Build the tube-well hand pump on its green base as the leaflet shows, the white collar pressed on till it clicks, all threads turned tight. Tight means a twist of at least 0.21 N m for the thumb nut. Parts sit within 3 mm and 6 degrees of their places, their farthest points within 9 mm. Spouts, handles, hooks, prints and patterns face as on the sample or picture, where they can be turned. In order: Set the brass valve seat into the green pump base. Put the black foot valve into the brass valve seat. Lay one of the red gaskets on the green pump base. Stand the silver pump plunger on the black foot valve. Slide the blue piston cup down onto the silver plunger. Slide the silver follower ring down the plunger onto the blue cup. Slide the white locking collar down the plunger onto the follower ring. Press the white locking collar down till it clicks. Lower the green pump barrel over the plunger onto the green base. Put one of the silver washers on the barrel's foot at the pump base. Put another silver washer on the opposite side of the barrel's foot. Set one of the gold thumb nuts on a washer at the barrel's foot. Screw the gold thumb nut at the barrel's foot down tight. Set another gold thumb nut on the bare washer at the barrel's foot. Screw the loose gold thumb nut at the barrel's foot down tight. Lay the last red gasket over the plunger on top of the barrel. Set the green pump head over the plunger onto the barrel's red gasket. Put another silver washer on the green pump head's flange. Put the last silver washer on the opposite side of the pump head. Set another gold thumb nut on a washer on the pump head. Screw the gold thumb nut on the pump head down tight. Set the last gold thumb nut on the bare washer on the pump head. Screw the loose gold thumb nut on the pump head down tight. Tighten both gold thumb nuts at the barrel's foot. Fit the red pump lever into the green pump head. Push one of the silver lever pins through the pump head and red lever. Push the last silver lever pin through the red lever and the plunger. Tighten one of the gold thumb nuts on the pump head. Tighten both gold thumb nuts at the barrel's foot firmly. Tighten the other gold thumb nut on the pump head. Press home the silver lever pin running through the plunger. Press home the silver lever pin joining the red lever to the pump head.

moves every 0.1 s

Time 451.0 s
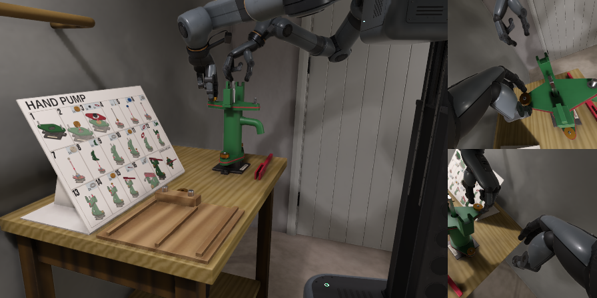C515 R510513551501599484400501500039t517519623i526574625m506574625r487540566e612485603 L489525506513599496500496400019t517478623i526429625m506457575r487460566e536465417

L499500499500482501500
L499500499500482501500
L500500499500481500500
L501500499500482500500
L500500499500484500500e504498489
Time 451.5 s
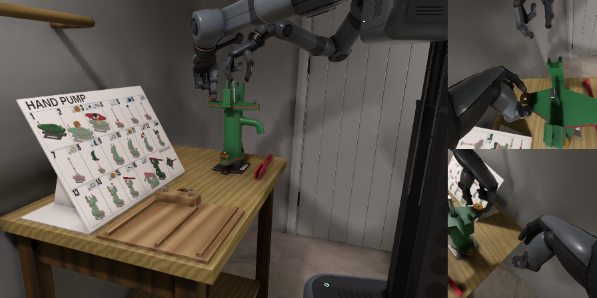C515 R510513551501599484400501500039t517519623i526574625m506574625r487540566e612485603 L489525505513599500533496406019t517478623i526429625m506457575r487460566e539466409

L500500499500490500500
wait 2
Lt500499500i500501500
Lt500496500i500504500
hold
Lt500496500i500504500
